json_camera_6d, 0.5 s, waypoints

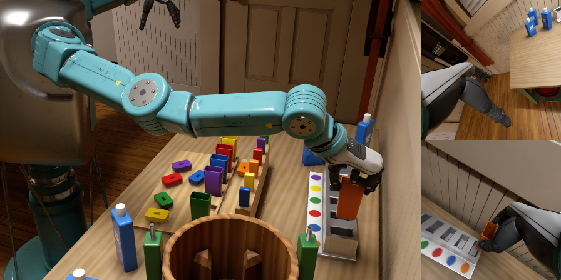R 272 91 796, 8 69 72, 97 12 -22, 23, tips 16 20 124, 15 72 125, 6 45 63. L -167 -377 1369, 0 88 48, -96 13 -24, 96, tips 15 12 123, 21 -106 124, 4 -106 125. Base. Camera 628, 0 -88 -48
{"right": {"position": [0.272, 0.091, 0.796], "rotation": [0.235, -0.714, 0.659, 0.969, 0.115, -0.220], "gripper": 0.023, "thumb": [0.016, 0.020, 0.124], "index": [0.015, 0.072, 0.125], "middle": [0.006, 0.045, 0.063]}, "left": {"position": [-0.167, -0.377, 1.369], "rotation": [0.271, 0.461, -0.845, -0.963, 0.127, -0.239], "gripper": 0.096, "thumb": [0.015, 0.012, 0.123], "index": [0.021, -0.106, 0.124], "middle": [0.004, -0.106, 0.125]}, "base": [0.000, 0.000, 0.000]}

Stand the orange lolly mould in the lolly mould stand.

{"right": {"position": [0.270, 0.127, 0.819], "rotation": [0.235, -0.714, 0.660, 0.969, 0.115, -0.221], "gripper": 0.008, "thumb": [0.017, 0.035, 0.121], "index": [0.017, 0.058, 0.122], "middle": [0.006, 0.044, 0.063]}, "left": {"position": [-0.167, -0.378, 1.368], "rotation": [0.271, 0.461, -0.845, -0.963, 0.128, -0.239], "gripper": 0.096, "thumb": [0.015, 0.012, 0.123], "index": [0.021, -0.106, 0.124], "middle": [0.004, -0.106, 0.125]}, "base": [0.000, 0.000, 0.000]}
